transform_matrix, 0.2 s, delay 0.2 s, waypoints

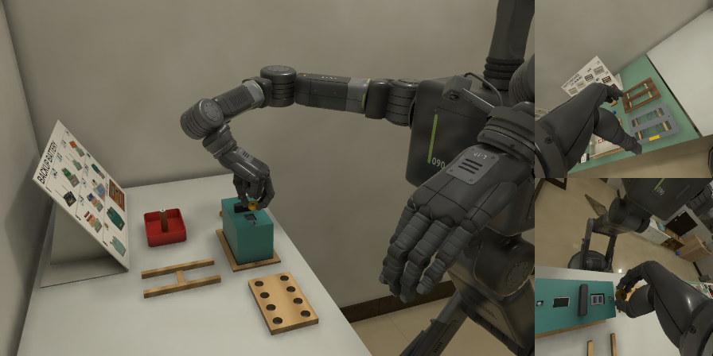R 414 -242 163, 0 0 -100, -80 60 0, 16, tips 15 31 124, 24 61 125, 6 63 125, -10 43 56, -22 42 50. L 418 282 340, 0 0 -100, -100 0 0, 96, tips 15 12 123, 21 -106 124, 4 -106 125, -13 -107 122, -28 -104 102. Base. Camera 751 561 627, -38 -82 -42, -91 42 0
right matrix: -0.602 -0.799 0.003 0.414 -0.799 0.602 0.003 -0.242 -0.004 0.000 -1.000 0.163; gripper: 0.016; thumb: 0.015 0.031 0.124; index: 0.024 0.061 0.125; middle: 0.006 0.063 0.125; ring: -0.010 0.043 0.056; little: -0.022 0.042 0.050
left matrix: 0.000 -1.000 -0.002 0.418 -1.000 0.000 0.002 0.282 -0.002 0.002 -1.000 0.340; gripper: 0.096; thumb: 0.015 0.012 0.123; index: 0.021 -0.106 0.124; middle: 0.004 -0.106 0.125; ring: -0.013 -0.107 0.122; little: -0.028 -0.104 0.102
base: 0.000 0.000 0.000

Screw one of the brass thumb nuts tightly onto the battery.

right matrix: -0.605 -0.796 -0.002 0.412 -0.796 0.605 0.000 -0.246 0.001 0.002 -1.000 0.148; gripper: 0.002; thumb: 0.015 0.045 0.120; index: 0.022 0.054 0.123; middle: 0.005 0.056 0.123
left matrix: 0.000 -1.000 -0.001 0.418 -1.000 0.000 -0.001 0.282 0.001 0.001 -1.000 0.339
